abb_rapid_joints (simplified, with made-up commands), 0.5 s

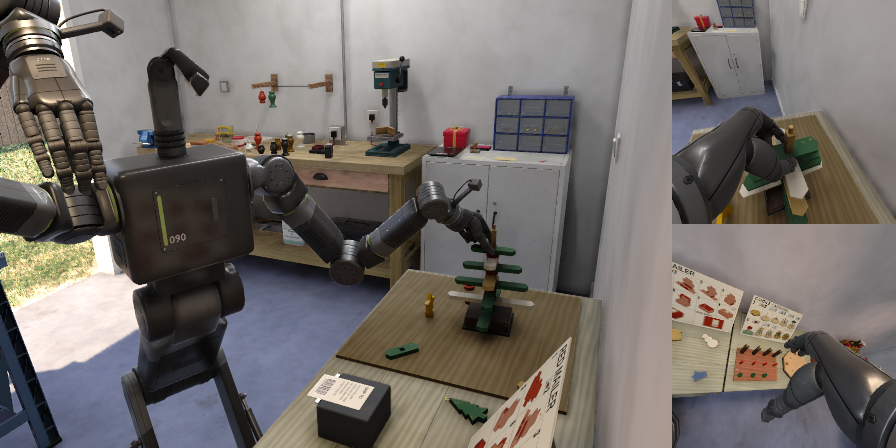R joints 123 45 -66 86 -95 111 -141, 439 -262 603, 0 0 -100, 100 0 0, 96, tips 15 -12 123, 21 106 124, 4 106 125, -13 107 122, -28 104 102. L joints 11 32 36 109 -15 -97 89, 341 668 226, 53 31 -79, 50 -86 0, 13, tips 15 -26 124, 15 -64 125, 7 -45 63, -10 -43 56, -22 -41 51. Torso joints 356. Base. Camera 1117 -381 739, -77 55 -33, 60 80 -4
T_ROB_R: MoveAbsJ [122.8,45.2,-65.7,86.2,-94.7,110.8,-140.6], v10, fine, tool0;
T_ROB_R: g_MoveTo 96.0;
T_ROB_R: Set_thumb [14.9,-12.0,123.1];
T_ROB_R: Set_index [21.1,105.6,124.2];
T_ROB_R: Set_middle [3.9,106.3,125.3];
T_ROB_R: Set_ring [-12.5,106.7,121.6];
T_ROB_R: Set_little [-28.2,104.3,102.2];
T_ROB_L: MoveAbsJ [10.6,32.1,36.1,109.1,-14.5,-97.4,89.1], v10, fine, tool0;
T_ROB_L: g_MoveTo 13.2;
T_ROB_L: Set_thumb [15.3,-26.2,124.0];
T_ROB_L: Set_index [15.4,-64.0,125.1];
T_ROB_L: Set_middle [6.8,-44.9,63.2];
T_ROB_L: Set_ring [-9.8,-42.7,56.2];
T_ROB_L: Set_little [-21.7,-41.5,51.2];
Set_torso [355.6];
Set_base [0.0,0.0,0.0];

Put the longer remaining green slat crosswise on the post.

T_ROB_L: MoveAbsJ [10.9,32.4,36.2,109.7,-14.4,-98.4,88.6], v10, fine, tool0;
T_ROB_L: g_MoveTo 21.1;
T_ROB_L: Set_thumb [15.2,-19.3,124.1];
T_ROB_L: Set_index [15.3,-72.2,125.4];
T_ROB_L: Set_middle [6.8,-44.5,64.8];
T_ROB_L: Set_ring [-9.8,-42.7,58.2];
T_ROB_L: Set_little [-21.0,-40.7,51.9];
